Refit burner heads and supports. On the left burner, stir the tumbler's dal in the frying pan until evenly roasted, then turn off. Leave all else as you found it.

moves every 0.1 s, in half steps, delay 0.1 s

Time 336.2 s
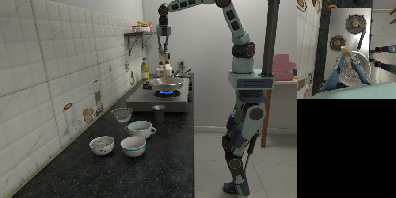C517 R525522630495594535599501513020e613450582

hold
R488506487494504507500
R478510477490508513500
R471504492496510517500
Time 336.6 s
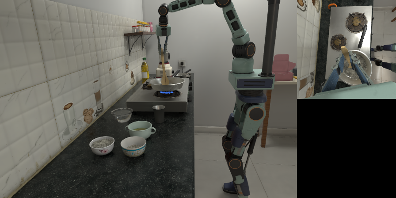C517 R523523628492594532599504511020e613450582

R473494518507510517500
R487486538515510511500
R504484546519510505500
R521484546520510496500e497504482
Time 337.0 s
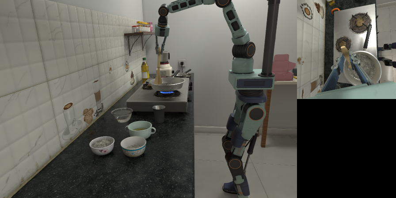C517 R519522632486591539599513504020e613450582

R535486542518510491500e494506481
R546492527513512484500e495506487
R555496514509512479500
R556498501502512478500
